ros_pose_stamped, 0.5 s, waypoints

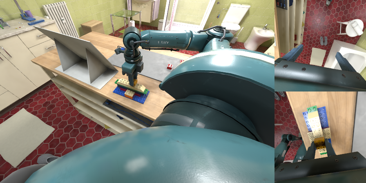R 355 -332 95, 0 0 -100, 29 -96 0, 31. L 611 238 317, 0 0 -100, -25 97 0, 110. Base. Head -48 49. Camera 81 -58 462, 44 -48 -76, -74 -67 0
right_pose: {position: {x: 0.3548, y: -0.3319, z: 0.0947}, orientation: {x: -0.990, y: -0.144, z: -0.002, w: 0.001}}
right_gripper: {position: 0.0306}
left_pose: {position: {x: 0.6106, y: 0.2384, z: 0.3174}, orientation: {x: -0.128, y: 0.992, z: 0.000, w: 0.002}}
left_gripper: {position: 0.1100}
base: {forward: 0.0000, left: 0.0000, turn_left: 0.000}
head: {pan: -0.838, tilt: 0.862}

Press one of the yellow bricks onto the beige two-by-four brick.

right_pose: {position: {x: 0.3523, y: -0.3309, z: 0.0918}, orientation: {x: -0.989, y: -0.147, z: -0.002, w: 0.001}}
right_gripper: {position: 0.0002}
left_pose: {position: {x: 0.6107, y: 0.2385, z: 0.3173}, orientation: {x: -0.128, y: 0.992, z: 0.000, w: 0.002}}
base: {forward: 0.0006, left: 0.0007, turn_left: -0.001}
